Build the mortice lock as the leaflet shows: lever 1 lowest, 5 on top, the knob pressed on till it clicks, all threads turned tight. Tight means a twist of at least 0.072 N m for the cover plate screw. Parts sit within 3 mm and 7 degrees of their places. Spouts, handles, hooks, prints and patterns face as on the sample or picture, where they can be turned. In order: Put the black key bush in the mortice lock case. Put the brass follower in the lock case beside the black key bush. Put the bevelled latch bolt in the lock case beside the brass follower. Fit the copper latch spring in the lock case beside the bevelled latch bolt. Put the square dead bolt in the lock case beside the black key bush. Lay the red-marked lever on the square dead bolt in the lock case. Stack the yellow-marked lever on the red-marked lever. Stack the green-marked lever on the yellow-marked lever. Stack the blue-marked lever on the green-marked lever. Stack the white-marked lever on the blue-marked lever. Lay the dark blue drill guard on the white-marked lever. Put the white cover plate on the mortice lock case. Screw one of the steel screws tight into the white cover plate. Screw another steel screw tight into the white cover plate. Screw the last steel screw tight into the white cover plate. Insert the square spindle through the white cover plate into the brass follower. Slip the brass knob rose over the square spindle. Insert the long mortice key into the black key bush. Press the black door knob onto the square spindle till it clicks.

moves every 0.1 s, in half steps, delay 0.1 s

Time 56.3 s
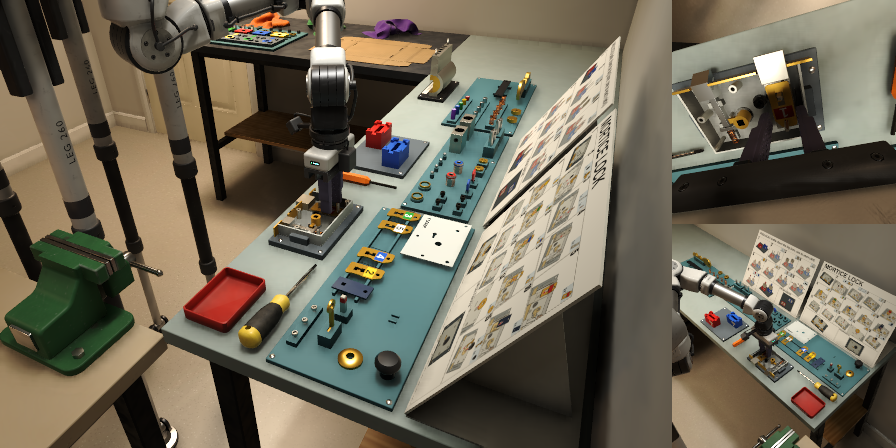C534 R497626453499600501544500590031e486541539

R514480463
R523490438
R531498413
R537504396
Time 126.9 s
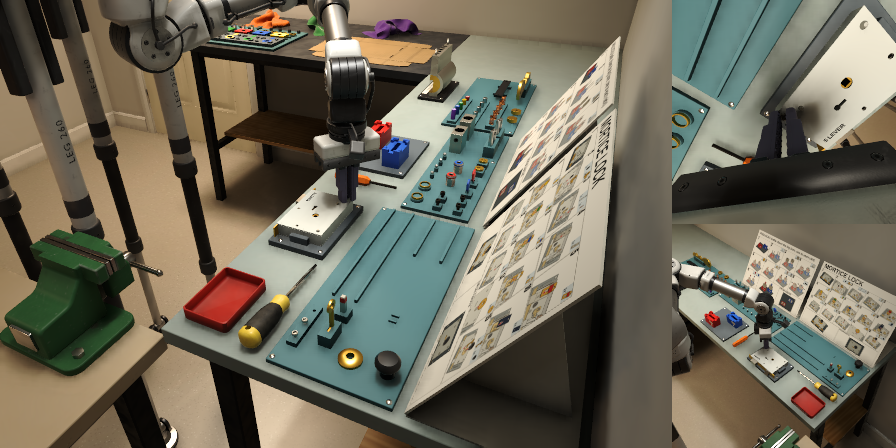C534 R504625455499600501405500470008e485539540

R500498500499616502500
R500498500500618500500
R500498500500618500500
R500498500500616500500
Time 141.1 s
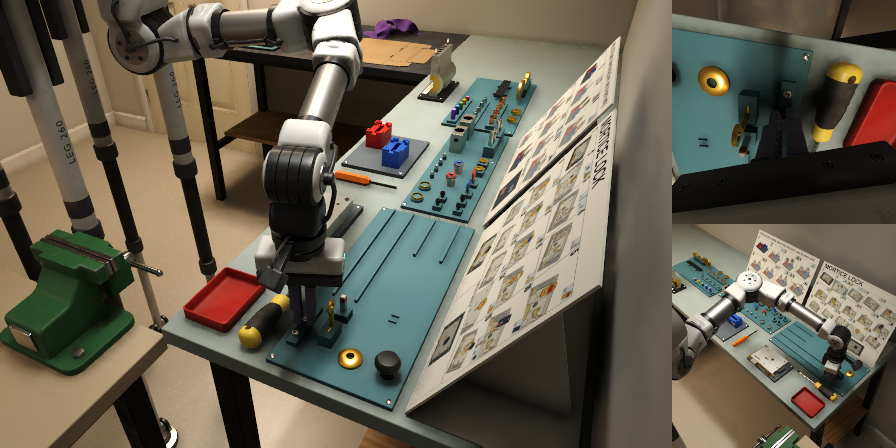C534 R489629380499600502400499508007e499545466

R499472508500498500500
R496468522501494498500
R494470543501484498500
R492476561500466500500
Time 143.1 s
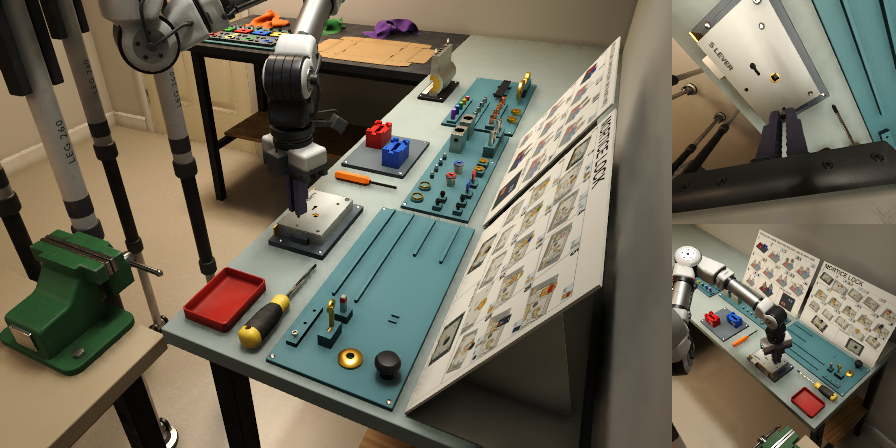C534 R483618437500600501574501433007e493528520

R492508559502466501500e477524562
R497514542500482500500
R498514523
R499508508
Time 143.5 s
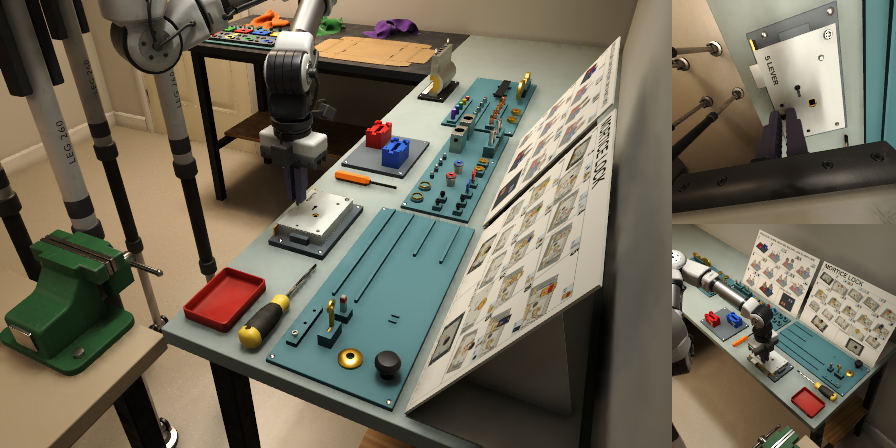C534 R481620448499600501587501452007e488532533

hold
R500500500
hold
R500502500
R500506500
R500508500
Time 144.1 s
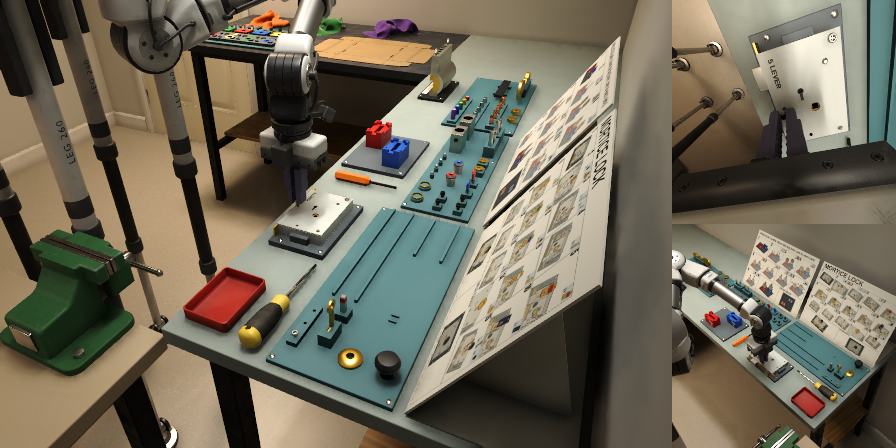C534 R481621448499600501587501451007e487532534

R500508500
R502506501
hold
R501506503
R503506503
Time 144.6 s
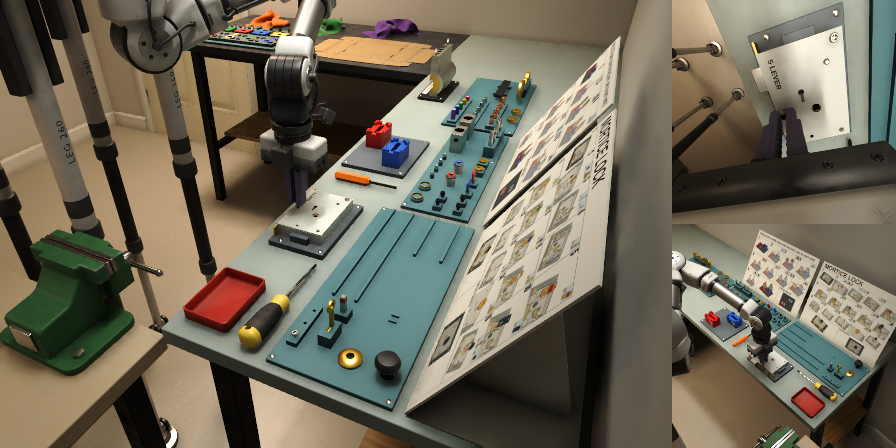C534 R481622448499600501587501451007e487533534

R501508503500520500500
R500508500500558500500
R500506500500564500500
R500506500500536500500
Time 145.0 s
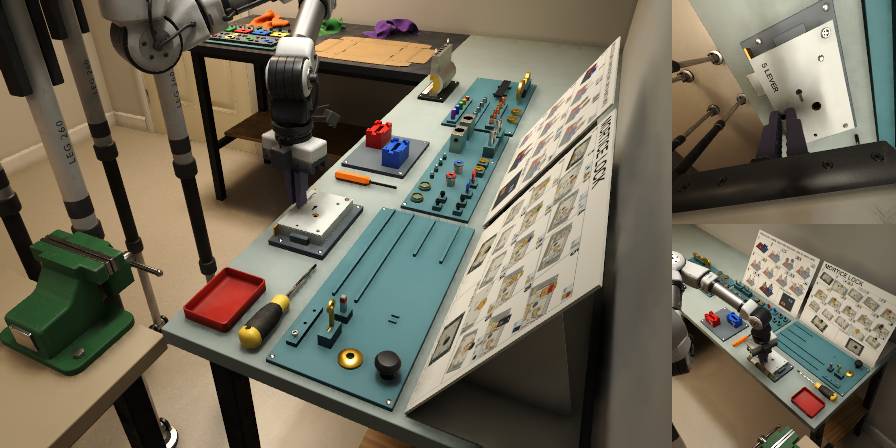C534 R481622449499600500576501435007e487533534

hold
hold
R500502500
R500498500
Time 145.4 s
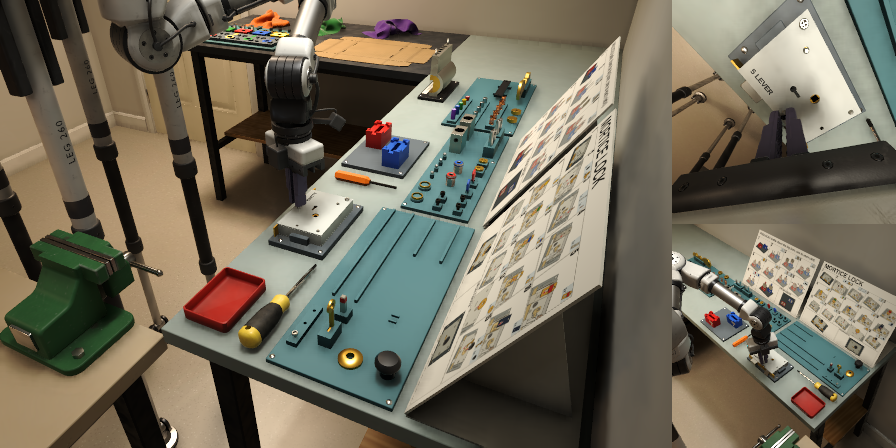C534 R481622449500600500565501424007e487533534

R500494500
R500492500500498500500
R501494498500488500500
R501496498500478500500
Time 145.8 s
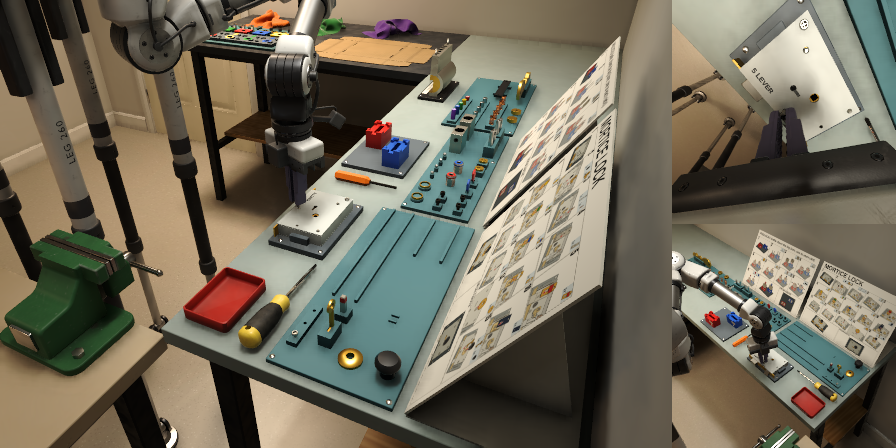C534 R481621449499600500567501425007e487533534

R500498500500470500500
R500498500500464500500
R500498500500466500500
R500500500500474500500
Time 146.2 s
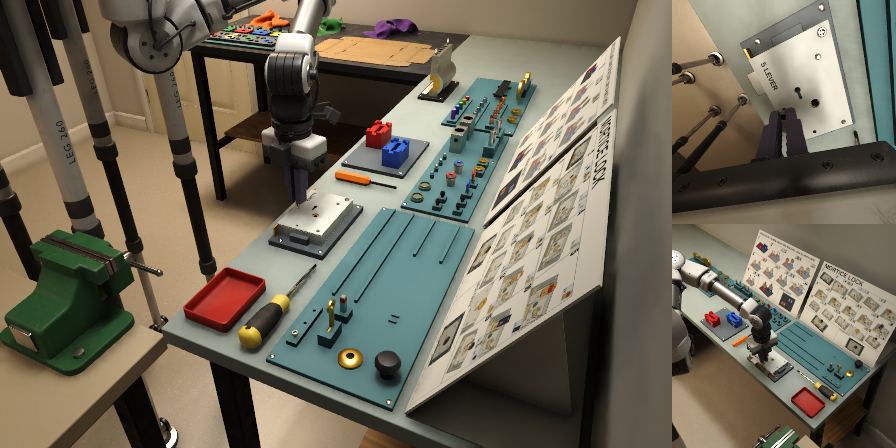C534 R482620448499600500582501443007e487532534

R500500500500486500500
hold
hold
hold
R500504500
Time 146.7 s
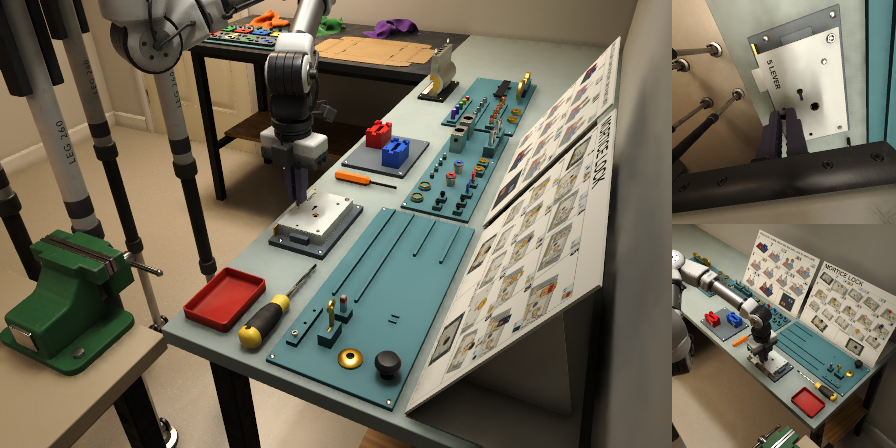C534 R482620448499600500587501450007e487531534

R500508500
R500510500
R500508500500506500500
R500506500500538500500
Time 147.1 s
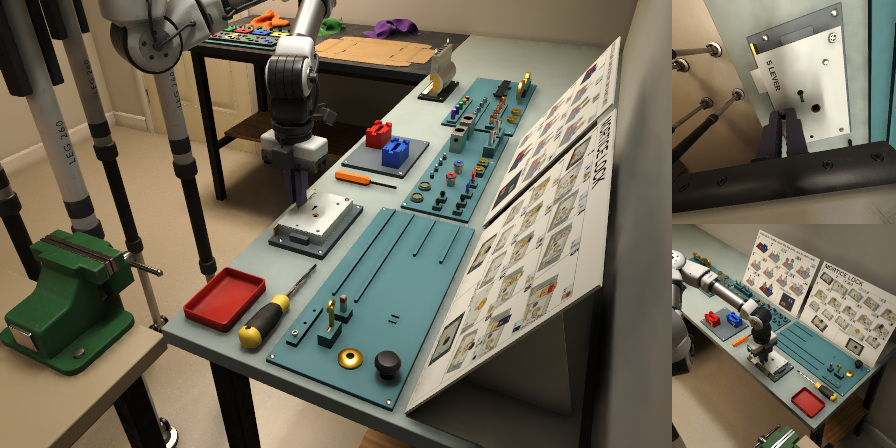C534 R481622448499600500587501450007e487532534

R500504500500566500500
R500504500500550500500
R500502500500520500500
hold
